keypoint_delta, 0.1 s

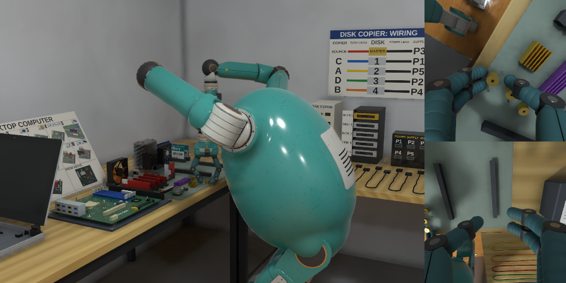R -7 320 2000, 0 100 0, 47 0 88, 32, tips 0 -25 145, 12 24 146, -12 24 146. L -28 481 1725, -1 100 0, -100 -1 -2, 24, tips 0 21 145, 12 -20 146, -12 -20 146. Base. Camera 500, 0 19 98, 100 1 0

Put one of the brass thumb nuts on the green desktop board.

R500500500507500513493500486t500510497i500492498m500492498 L500500500496500500505500500t500502501i500499500m500499500 B500500500
